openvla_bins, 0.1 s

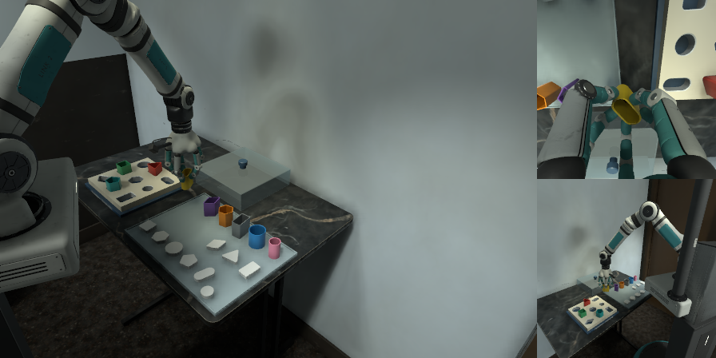R -262 -18 1179, -3 86 51, 18 -50 85, 44, tips 0 -32 146, 19 -6 146, 18 23 145, -17 23 145, -19 -5 146. Base. Camera 1455, 4 -86 -51

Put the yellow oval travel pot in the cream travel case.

123 125 131 128 117 121 46 128 128 128 128 128 128 128 128 128 128 128 128 128 128 128 128 128 128
